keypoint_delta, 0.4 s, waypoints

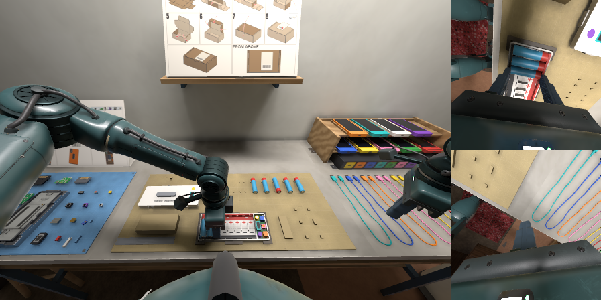R 425 355 201, 0 100 0, 70 0 72, 0. L -25 449 223, 0 100 0, -1 0 100, 60. Base. Head 0 38. Camera 495, 0 61 79, 100 0 0

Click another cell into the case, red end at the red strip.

R499500500502500500502500500 L502505500498501494498501507 B500500500 E501500
